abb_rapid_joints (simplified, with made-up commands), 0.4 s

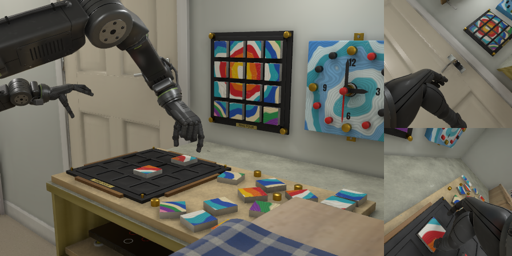R joints 113 8 -138 73 99 -75 123, 611 -137 78, -3 6 -100, 39 -92 -7, 38, tips 13 5 105, 13 74 106, 5 36 58, -8 34 51, -18 33 46. L joints -21 53 22 129 21 -32 37, 499 380 130, 71 0 -71, -71 0 -71, 81, tips 13 10 103, 18 -89 104, 3 -90 105, -11 -90 102, -24 -88 86. Torso joints 629. Base. Camera 68 -1014 344, 52 83 -21, 84 -54 -1
T_ROB_R: MoveAbsJ [113.5,7.5,-137.8,73.0,99.1,-75.2,122.9], v10, fine, tool0;
T_ROB_R: g_MoveTo 37.7;
T_ROB_R: Set_thumb [12.7,4.7,104.6];
T_ROB_R: Set_index [13.2,73.6,105.5];
T_ROB_R: Set_middle [5.3,36.4,58.2];
T_ROB_R: Set_ring [-8.5,33.7,50.7];
T_ROB_R: Set_little [-18.2,32.9,45.9];
T_ROB_L: MoveAbsJ [-21.4,52.6,22.0,128.5,21.2,-32.1,36.6], v10, fine, tool0;
T_ROB_L: g_MoveTo 80.6;
T_ROB_L: Set_thumb [12.7,10.3,103.3];
T_ROB_L: Set_index [17.7,-89.0,104.2];
T_ROB_L: Set_middle [3.3,-89.5,105.2];
T_ROB_L: Set_ring [-10.5,-90.1,102.1];
T_ROB_L: Set_little [-23.6,-87.9,85.7];
Set_torso [628.6];
Set_base [0.0,0.0,0.0];

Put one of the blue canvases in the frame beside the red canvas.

T_ROB_R: MoveAbsJ [111.0,26.7,-128.0,76.9,93.0,-63.6,80.7], v200, fine, tool0;
T_ROB_R: g_MoveTo 38.7;
T_ROB_R: Set_thumb [12.8,3.8,104.5];
T_ROB_R: Set_index [13.2,74.0,105.5];
T_ROB_R: Set_middle [5.3,36.5,61.6];
T_ROB_R: Set_ring [-8.5,33.8,53.5];
T_ROB_R: Set_little [-18.2,33.1,46.9];
T_ROB_L: MoveAbsJ [-21.4,52.6,22.1,128.4,21.3,-32.0,36.6], v10, fine, tool0;
